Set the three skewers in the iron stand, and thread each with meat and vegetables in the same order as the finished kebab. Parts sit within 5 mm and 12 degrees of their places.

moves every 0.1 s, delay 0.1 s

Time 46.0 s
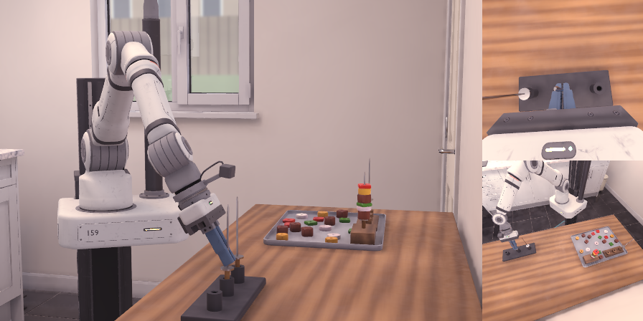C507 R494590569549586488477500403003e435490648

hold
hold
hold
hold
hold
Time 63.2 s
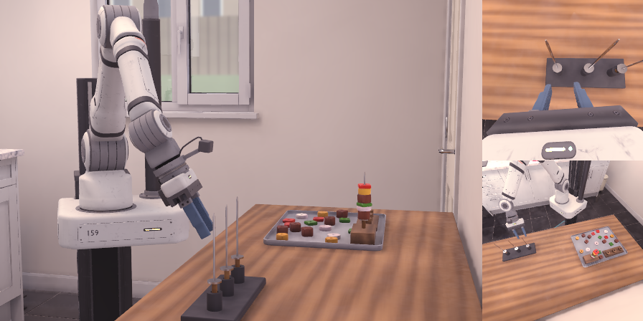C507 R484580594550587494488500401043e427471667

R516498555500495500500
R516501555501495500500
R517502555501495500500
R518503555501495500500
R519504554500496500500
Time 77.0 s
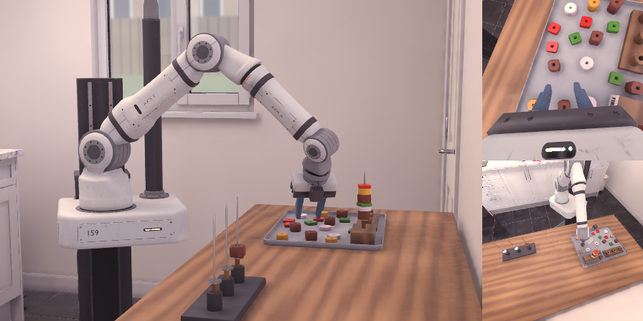C507 R543596704492587549599501515043e478489696

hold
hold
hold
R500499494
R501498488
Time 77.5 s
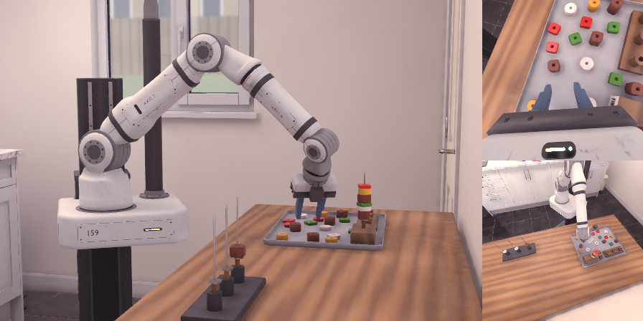C507 R543596703492587549599500515043e478489696

R502498480
R503498475
R503499472
R503500474
R502501479
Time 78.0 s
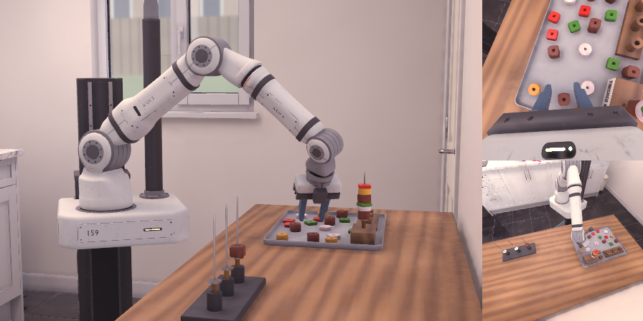C507 R544595691492586550599500515043e478492690

R502501486
R501501493
hold
hold
hold
hold
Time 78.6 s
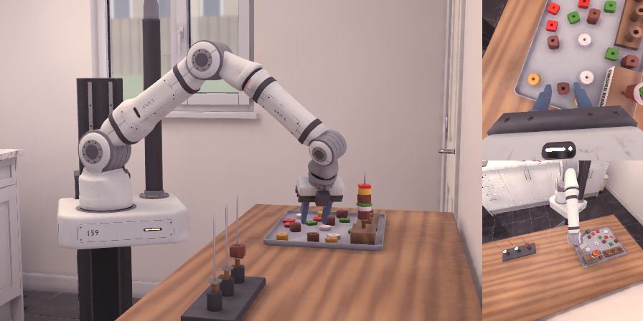C507 R545596687492587550599500515043e479494688

R500507502500500500497
R500515503
R500521503
R500522502500500499497
R500518501
R500512500500500500497
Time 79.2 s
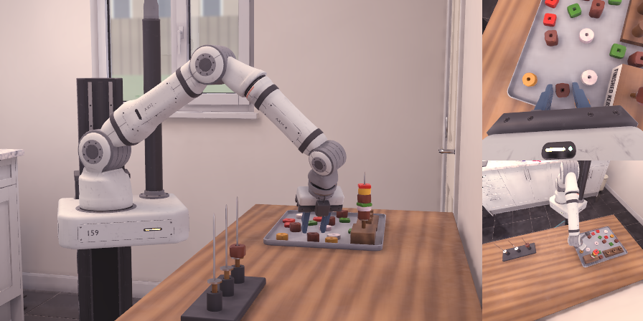C507 R545604688493586550599500515038e482498687

R500506500
R499502500499500500497
hold
R500499500500500500497
hold
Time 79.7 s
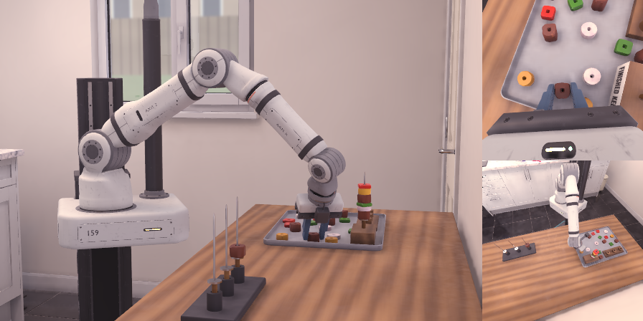C507 R545606688492587549599500515029e482499687

R500500500500500500497
hold
hold
hold
R500493500
R500484499500501500500
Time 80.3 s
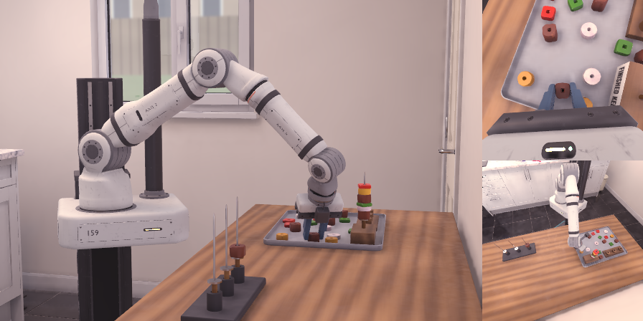C507 R545606688492587549599500515028e482498687

R498471496500502500500
R495463492500504500500
R490461481500509500500
R485464471500514500500
R481470462500517500500
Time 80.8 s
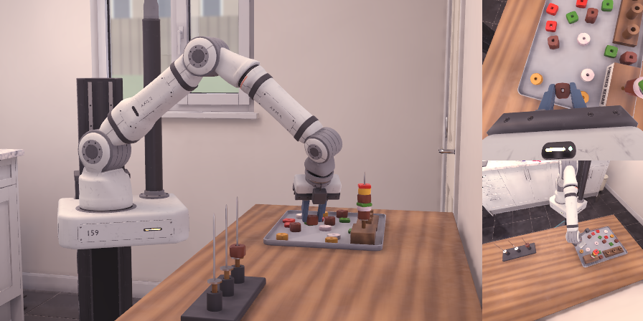C507 R542590683497587550600500506028e472488686

R479476460500519500500
R478479460500519500500
R479479459500519500500
R479479459500519500500
R479480459500519500500
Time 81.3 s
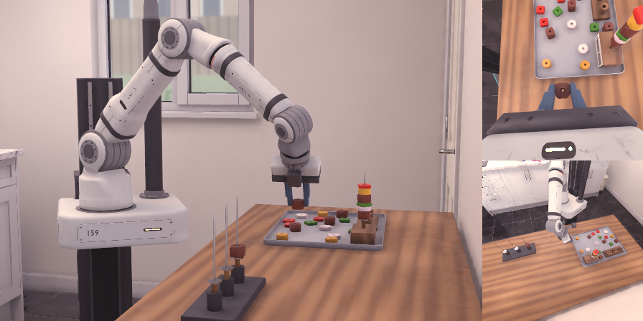C507 R531578662514587548596500473028e458479679

R478480460500519500500
R478479459500519500500
R478480459500520501500
R479480459500520501500
R479480459500519500500
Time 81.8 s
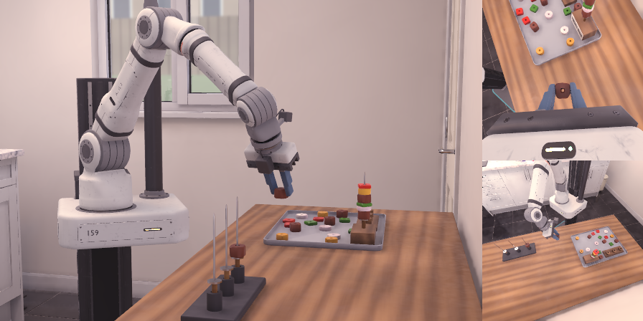C507 R520568641529587541581500441028e446473675

R479480459499519500500
R478481459499519500500
R479482460500519500500
R479483459500519500500
R479485459500519500500
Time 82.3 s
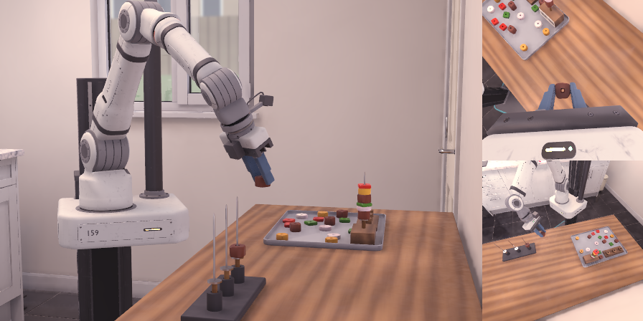C507 R509558620542586529557500417028e436471672

R478486460499519500500
R478486460499519500500
R479488460500520501500
R479491460500520501500
R479494461500519500500
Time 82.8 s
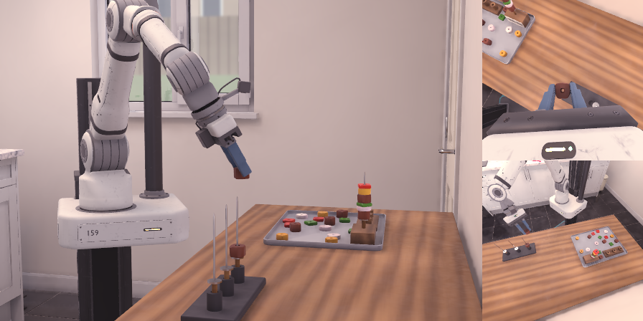C507 R498551599548587513525500403028e430471668

R479495461499519500500
R480499461499519500500
R480503463500519500500
R482507467500517500500
R485509472500515500500
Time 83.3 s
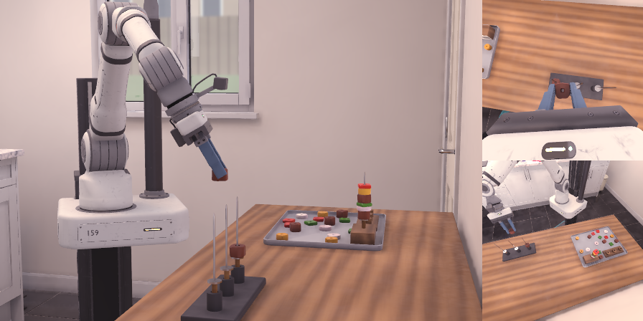C507 R488550579550587496491501400028e426474663

R490510481499511500500
R493509487499507500500
R496505494500504500500
hold
hold
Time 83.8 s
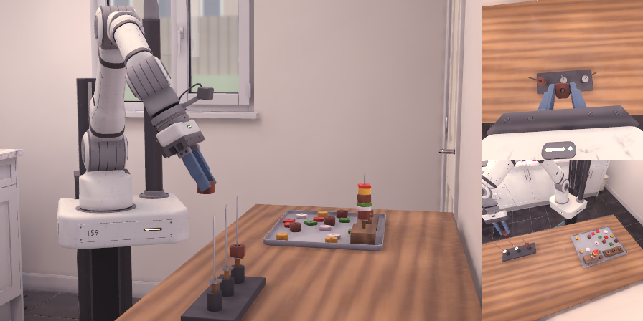C507 R484554571549586489477501403028e425475660

hold
hold
hold
hold
R505500499
R512500498
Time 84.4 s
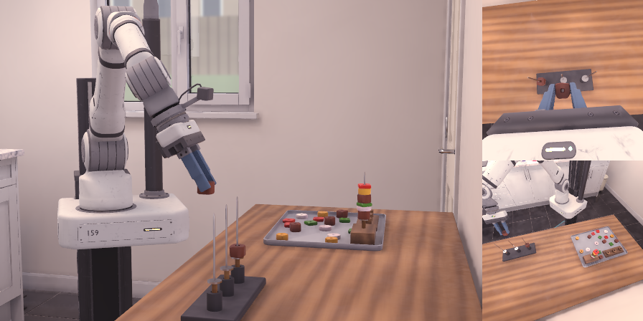C507 R484554571549586489477500403028e426476660

R519500497
R522500496499500501500
R518504497
R512509498500500500500
R505512499
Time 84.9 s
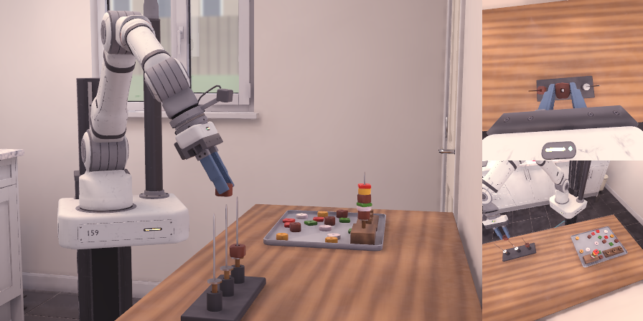C507 R493556569548587488477500403028e430479658

R501513499
R500514500
R500517500
R500525501
R500534501
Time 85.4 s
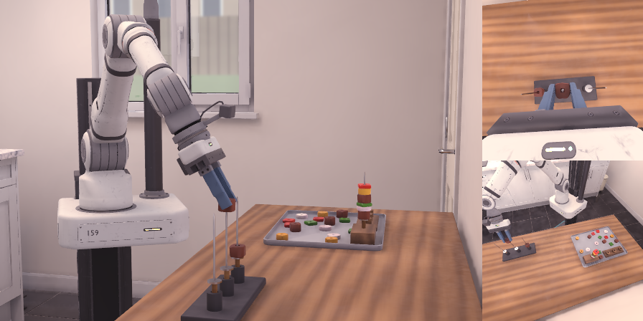C507 R494565569548587488477500403028e431481655

R500542500
R500544500
R499541501
R499535501
R500525501
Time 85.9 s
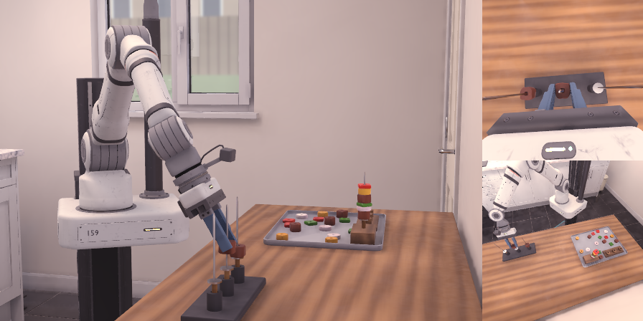C507 R494586569548587488477500403028e434488649

R500515500
R500506500
hold
hold
R500501501500500500515
hold
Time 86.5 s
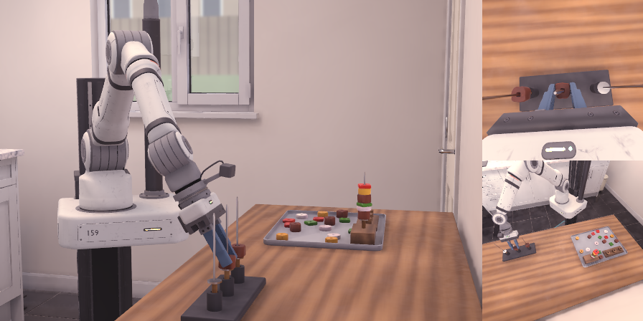C507 R494590569549587488477500403028e434490648

hold
hold
R499498500
R493495501
R485491504
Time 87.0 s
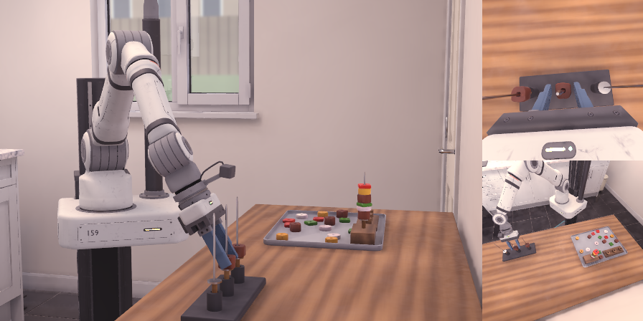C507 R493590569549587488477500403043e434490648

R474485509500499500500
R468481517500497500500
R478483532500491500500
R493487548500484500500
R508491556500480500500
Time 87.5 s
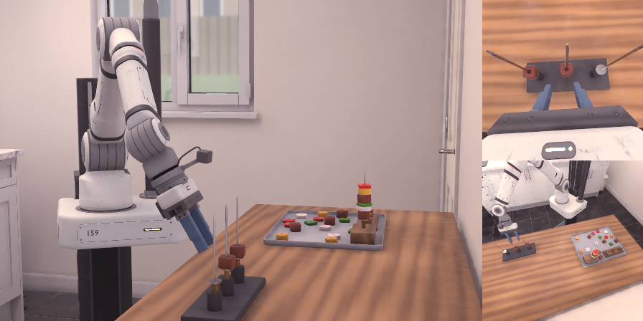C507 R482583579550586492485499401043e427479657

R514494558501480500500
R515495558501479500500
R516496558501479500500
R516496558500479500500
R517497557500479500500
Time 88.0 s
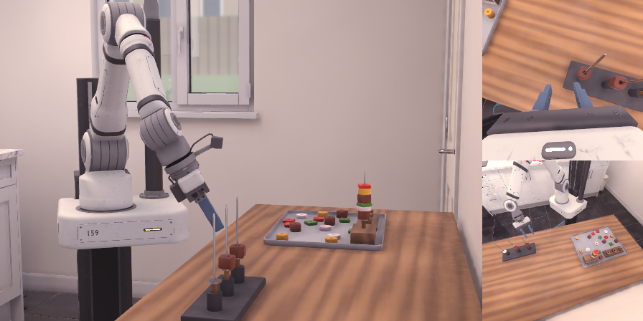C507 R489580608549587510521499402043e429471669

R517498557501479500500
R518500556501479500500
R520501554501480500500
R521503554501480500500
R521505554500479500500
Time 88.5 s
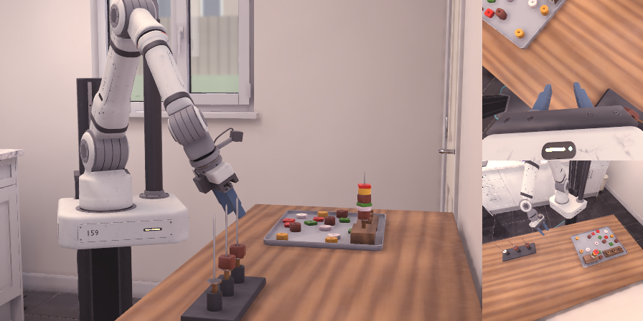C507 R498580637542587527555500416043e435467678

R521506553500479500500
R522506553500480500500
R523507552501480500500
R524508552501479500500
R524509551501479500500
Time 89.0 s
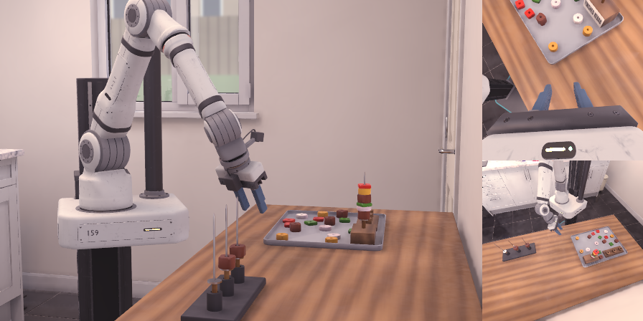C507 R509583665529587540581500442043e445468685

R524510551500480500500
R524511550500480500500
R525511550500480500500
R526512550501480500500
R526512550501480500500
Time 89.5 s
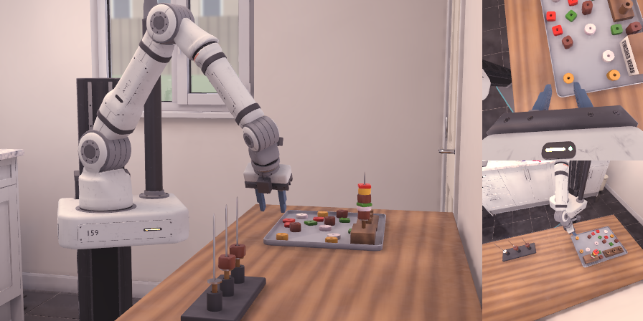C507 R522589691512587548597500475043e459473693

R526513549501480499500
R524512545500482499500
R520510539500484500500
R515507528500488500500
R510505518501492500500
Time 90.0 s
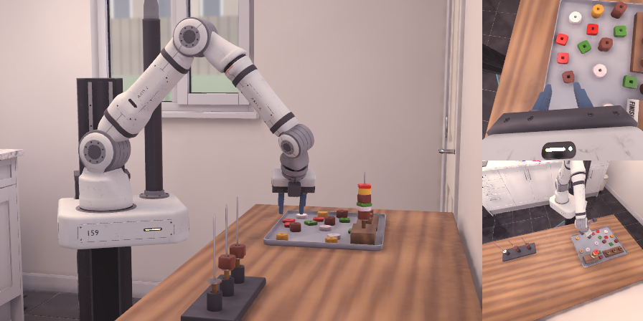C507 R534595714496587549600501507043e472481702

R505502509
hold
hold
R500500499
hold
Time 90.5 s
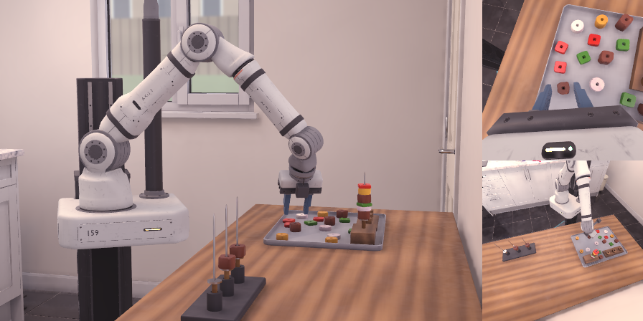C507 R536596717494587550599500512043e474482703

hold
hold
R500507502500500500497
R500514504500500500496
R500520504
R500521503500499499497
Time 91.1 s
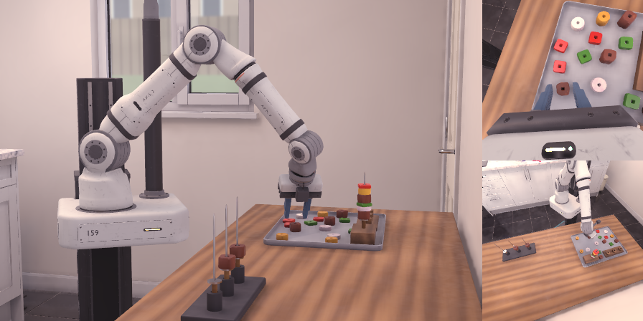C507 R536601718494587550599500511039e476485703

R500517501
R500512500500500500497
hold
R500502500500500500497
hold
